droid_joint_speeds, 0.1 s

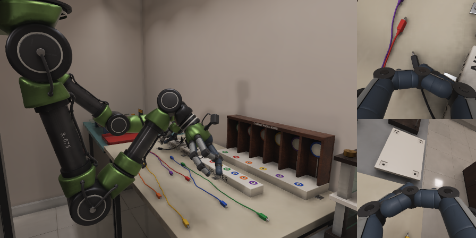R joints 0 6 135 148 103 -57, 445 -390 176, -10 -82 -57, -90 -17 40, 0, tips 0 -11 146, 12 -22 97, -12 24 146. L joints -1 40 62 145 88 0, 654 334 36, -46 47 -75, 88 34 -33, 0, tips 0 11 145, 12 21 98, -12 -25 146. Torso joints 552. Base. Camera 83 -842 419, 48 86 -19, 87 -49 0

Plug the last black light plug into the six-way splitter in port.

[0.00, 0.00, 0.00, 0.00, 0.00, 0.00, 1.00, 0.000, 0.000, 0.000, 0.000, 0.000, 0.000, 0.000, 0.000, 0.000, 0.05, -0.12, -0.02, 0.01, -0.14, 0.04, 1.00, 0.000, 0.000, 0.000, 0.000, 0.000, 0.000, 0.000, 0.000, 0.000, 0.000, 0.000, 0.000, 0.00]
